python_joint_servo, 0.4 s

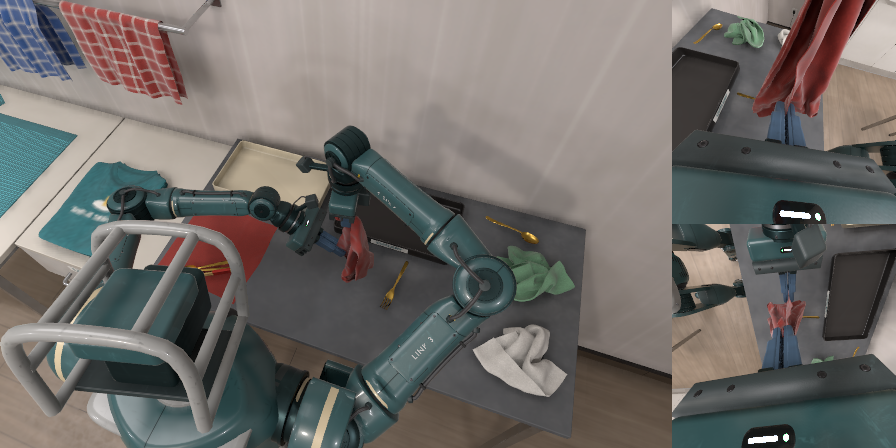R joints 123 32 -95 96 -60 99 -33, 420 -117 372, 1 1 -100, 99 15 1, 3. L joints 79 29 -85 103 104 -37 -28, 433 -95 217, 1 -85 -53, -100 -1 0, 2. Torso joints 447. Base. Camera -62 -287 1122, 52 21 -83, 34 -94 -3
right.servo_j([2.155, 0.565, -1.663, 1.678, -1.055, 1.723, -0.584])
right.gripper.move(0.003)
left.servo_j([1.384, 0.508, -1.484, 1.796, 1.811, -0.651, -0.483])
left.gripper.move(0.002)
torso.move(0.447)
base.move(0.000, 0.000, 0.000)

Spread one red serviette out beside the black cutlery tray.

right.servo_j([2.118, 0.609, -1.669, 1.718, -1.070, 1.652, -0.533])
right.gripper.move(0.000)
left.servo_j([1.515, 0.656, -1.497, 1.883, 1.859, -0.861, -0.452])
left.gripper.move(0.000)
